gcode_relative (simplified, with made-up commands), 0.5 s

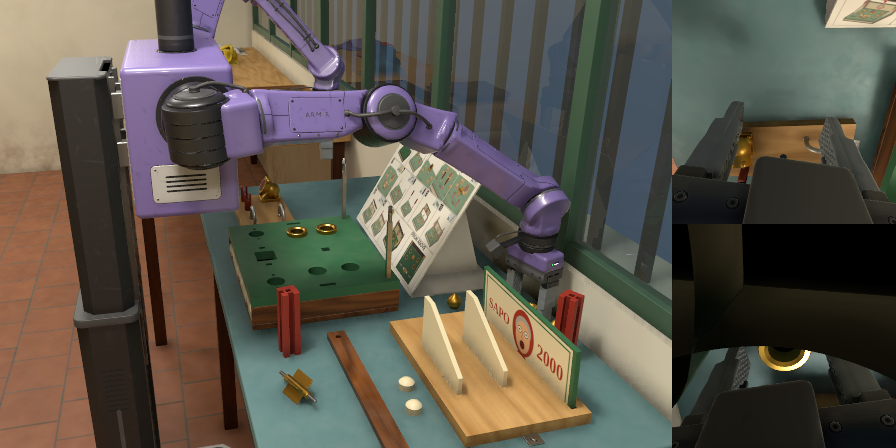R 650 -231 23, 0 0 -100, 28 -96 0, 68. L 401 369 172, 0 0 -100, -20 -98 0, 70. Base. Camera 30 -1231 653, 22 90 -38, 97 -24 0

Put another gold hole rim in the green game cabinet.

T1 G91 G1 X0.1 Y0.1 Z8.9 A0.0 B0.0 C0.0 S35.1
